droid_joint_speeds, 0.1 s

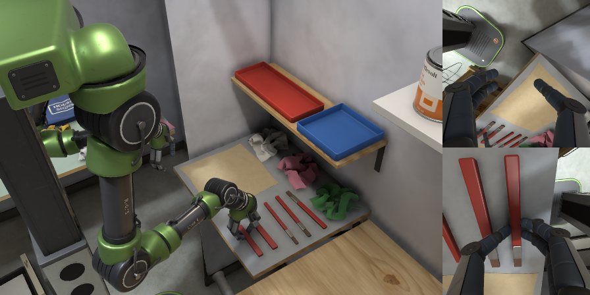R joints -19 -20 107 -15 -50 -156, 386 -139 917, 0 1 -100, -100 -1 0, 14, tips 0 -17 144, 12 15 146, -12 14 147. L joints -14 -39 131 -33 -63 -123, 291 225 1002, 8 -1 -100, 83 56 6, 59, tips 0 39 145, 12 -38 147, -12 -38 147. Torso joints 816. Base. Camera -50 -884 1997, 35 68 -64, 86 -50 -7

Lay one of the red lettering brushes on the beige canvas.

[-0.03, -0.01, 0.12, 0.00, -0.12, 0.00, 1.00, 0.000, 0.000, 0.000, 0.000, 0.000, 0.000, 0.000, 0.000, 0.000, 0.00, 0.00, 0.00, 0.00, 0.00, 0.00, 0.53, 0.000, 0.000, 0.000, 0.000, 0.000, 0.000, 0.000, 0.000, 0.000, 0.000, 0.000, 0.000, 0.00]
